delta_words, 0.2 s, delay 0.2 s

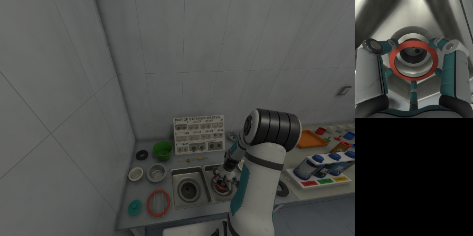R 310 808 419, 0 100 0, -7 0 100, 111, tips 0 -64 146, 60 -20 147, 38 51 146, -38 51 147, -60 -20 146. Base. Camera 1649, 0 57 82, 100 0 0

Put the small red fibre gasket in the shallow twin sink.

R right 1 down 6 tipaway 0 close 15t500502500i494502500m495495500r504495500l507503500 B500500500
